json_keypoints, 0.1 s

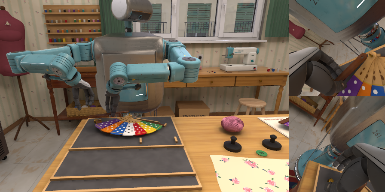R 339 -203 103, 0 -1 -100, -91 41 0, 42, tips 15 18 125, 21 75 126, 4 75 126. L 351 -77 67, 3 -11 -99, 91 42 -2, 14, tips 15 -31 124, 21 -60 125, 4 -59 126. Base. Camera 1112 49 385, -95 3 -30, 3 100 -1
{"right": {"points": [338.9, -201.9, 222.7, 367.5, -215.2, 102.8, 310.8, -190.0, 102.5], "thumb": [14.9, 18.3, 124.6], "index": [21.1, 75.0, 125.6], "middle": [4.0, 75.5, 125.6]}, "left": {"points": [347.8, -64.0, 186.6, 366.4, -69.7, 67.0, 335.9, -83.9, 67.6], "thumb": [15.0, -30.9, 123.9], "index": [21.2, -59.9, 125.2], "middle": [3.8, -59.3, 125.6]}, "base": [0.0, 0.0, 0.000]}

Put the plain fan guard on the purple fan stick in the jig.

{"right": {"points": [339.1, -201.6, 222.4, 367.9, -215.0, 102.6, 310.9, -189.6, 102.3], "thumb": [14.7, 17.9, 124.6], "index": [21.1, 74.7, 125.6]}, "left": {"points": [345.6, -58.9, 181.8, 356.6, -66.5, 62.1, 338.1, -74.9, 62.7], "thumb": [15.2, -39.9, 121.8], "index": [21.0, -55.3, 124.0], "middle": [4.0, -54.9, 123.9]}, "base": [0.0, -0.1, 0.000]}
